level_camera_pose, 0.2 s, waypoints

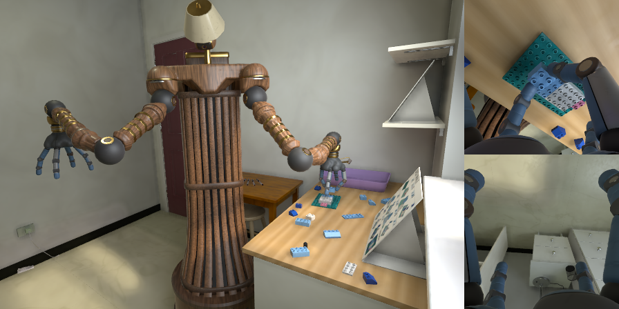R -801 279 1189, 0 100 0, 26 0 -97, 195, tips 0 -110 179, 109 0 179, 0 109 179, -109 0 179. L 557 499 1421, 2 100 -1, 85 -2 -53, 29, tips 0 25 179, 139 0 163, 0 -23 179, -140 0 163. Base. Camera 566, -1 20 98, 100 4 0
R300570547500600500526500403195t500500500i500500500m500500500r500500500 L639625605502600499585498447029t500500500i500500500m500500500r500500500 B500500500

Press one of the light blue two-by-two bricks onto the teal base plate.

L635626606500600500587500450014t500499500i501500499m500502499r499500499 B500500499
